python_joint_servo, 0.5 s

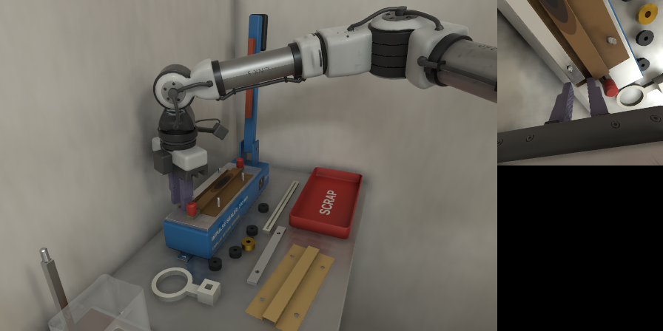R joints 30 99 -103 82 -80 76 141, 831 105 88, 5 2 -100, -100 0 -5, 22. Torso joints 687. Base. Camera 345 405 428, 64 -64 -43, -71 -71 0
arm.servo_j([0.525, 1.732, -1.801, 1.438, -1.404, 1.319, 2.453])
arm.gripper.move(0.022)
torso.move(0.687)
base.move(0.000, 0.000, 0.000)

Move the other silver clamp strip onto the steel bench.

arm.servo_j([0.522, 1.732, -1.805, 1.419, -1.392, 1.341, 2.433])
